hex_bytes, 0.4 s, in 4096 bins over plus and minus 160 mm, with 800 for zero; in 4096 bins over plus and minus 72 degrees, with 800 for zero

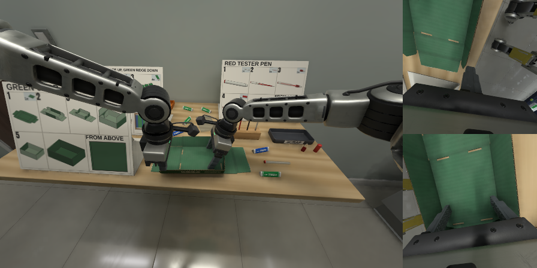R 34 397 344, -31 95 0, -1 0 100, 91. L -116 336 249, -10 99 1, 1 1 -100, 0. Base. Head 0 40. Camera 413, 0 64 77, 100 0 0

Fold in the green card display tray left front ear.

7E980383B8008008002B17B486584D7FD7BF801FFF800800800800800
